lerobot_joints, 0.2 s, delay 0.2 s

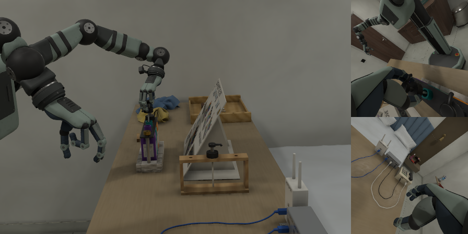R joints 162 62 35 115 68 -1 -34, 472 -361 307, -1 0 -100, 98 -19 -1, 55, tips 12 6 104, 20 73 105, 5 73 106, -8 34 56. L joints 127 45 -3 60 -26 -89 -115, 463 434 204, 0 -2 -100, 30 95 -2, 29, tips 13 -19 104, 20 -60 105, 5 -60 105, -9 -36 47. Torso joints 751. Base. Camera 760 -1199 603, -12 96 -26, 99 11 -5
{"right_j1.pos": 162.4, "right_j2.pos": 61.6, "right_j3.pos": 34.9, "right_j4.pos": 115.0, "right_j5.pos": 67.7, "right_j6.pos": -1.3, "right_j7.pos": -34.5, "right_grip.pos": 68, "right_thumb_x.pos": 12.0, "right_thumb_y.pos": 5.6, "right_thumb_z.pos": 104.4, "right_index_x.pos": 20.1, "right_index_y.pos": 73.2, "right_index_z.pos": 105.4, "right_middle_x.pos": 4.8, "right_middle_y.pos": 72.7, "right_middle_z.pos": 105.6, "right_ring_x.pos": -8.1, "right_ring_y.pos": 33.8, "right_ring_z.pos": 55.5, "left_j1.pos": 127.3, "left_j2.pos": 44.7, "left_j3.pos": -3.0, "left_j4.pos": 60.1, "left_j5.pos": -26.2, "left_j6.pos": -88.8, "left_j7.pos": -115.0, "left_grip.pos": 36, "left_thumb_x.pos": 13.2, "left_thumb_y.pos": -18.5, "left_thumb_z.pos": 104.1, "left_index_x.pos": 20.0, "left_index_y.pos": -59.6, "left_index_z.pos": 104.9, "left_middle_x.pos": 5.3, "left_middle_y.pos": -60.1, "left_middle_z.pos": 105.4, "left_ring_x.pos": -9.1, "left_ring_y.pos": -35.8, "left_ring_z.pos": 46.7, "t1.pos": 750.8, "forward.pos": 0.0, "left.pos": 0.0, "turn_left.pos": 0.0}

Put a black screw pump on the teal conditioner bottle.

{"right_j1.pos": 162.4, "right_j2.pos": 61.5, "right_j3.pos": 34.9, "right_j4.pos": 115.0, "right_j5.pos": 67.7, "right_j6.pos": -1.3, "right_j7.pos": -34.5, "right_grip.pos": 68, "right_thumb_x.pos": 12.2, "right_thumb_y.pos": 6.2, "right_thumb_z.pos": 105.1, "right_index_x.pos": 20.1, "right_index_y.pos": 72.9, "right_index_z.pos": 105.4, "right_middle_x.pos": 4.8, "right_middle_y.pos": 72.3, "right_middle_z.pos": 105.7, "right_ring_x.pos": -8.1, "right_ring_y.pos": 33.8, "right_ring_z.pos": 55.6, "left_j1.pos": 127.9, "left_j2.pos": 45.2, "left_j3.pos": -4.6, "left_j4.pos": 62.3, "left_j5.pos": -27.2, "left_j6.pos": -85.1, "left_j7.pos": -115.2, "left_grip.pos": 17, "left_thumb_x.pos": 13.6, "left_thumb_y.pos": -33.6, "left_thumb_z.pos": 100.1, "left_index_x.pos": 19.4, "left_index_y.pos": -53.5, "left_index_z.pos": 104.4, "left_middle_x.pos": 5.1, "left_middle_y.pos": -51.1, "left_middle_z.pos": 102.5, "left_ring_x.pos": -9.1, "left_ring_y.pos": -35.8, "left_ring_z.pos": 46.6, "t1.pos": 750.8, "forward.pos": -0.1, "left.pos": 0.0, "turn_left.pos": 0.0}
